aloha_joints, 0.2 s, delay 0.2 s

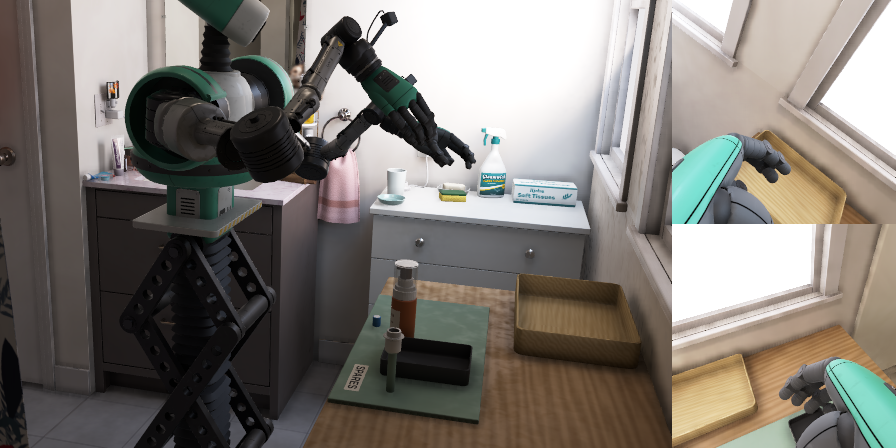R joints 87 39 -56 123 62 -103 124, 441 -45 1312, 26 56 -78, 79 -59 -17, 69, tips 15 6 124, 21 88 126, 4 91 125, -12 90 122, -28 93 108. L joints 18 48 -12 134 26 -75 113, 504 196 1204, 60 -63 -50, -67 -73 12, 63, tips 16 -11 125, 23 -88 126, 6 -89 125, -10 -40 65, -21 -40 59. Torso joints 389. Base. Camera 657 -1541 1529, -23 94 -27, 97 25 4
[0.322, 0.839, -0.208, 2.342, 0.447, -1.301, 1.980, 0.65, 0.016, -0.011, 0.125, 0.023, -0.088, 0.126, 0.006, -0.089, 0.125, -0.010, -0.040, 0.065, -0.021, -0.040, 0.059, 1.514, 0.684, -0.975, 2.153, 1.083, -1.799, 2.156, 0.71, 0.015, 0.006, 0.124, 0.021, 0.088, 0.126, 0.004, 0.091, 0.125, -0.012, 0.090, 0.122, -0.028, 0.093, 0.108, 0.389, 0.000, 0.000, 0.000]

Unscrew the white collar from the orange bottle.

[0.060, 0.774, -0.312, 2.350, 0.175, -1.003, 2.016, 0.79, 0.015, -0.002, 0.124, 0.023, -0.092, 0.125, 0.006, -0.092, 0.125, -0.010, -0.040, 0.066, -0.021, -0.039, 0.059, 1.509, 0.653, -1.153, 2.144, 1.023, -1.819, 2.095, 0.71, 0.015, 0.005, 0.125, 0.021, 0.088, 0.126, 0.004, 0.089, 0.125, -0.012, 0.089, 0.122, -0.027, 0.091, 0.108, 0.390, 0.000, 0.000, 0.000]
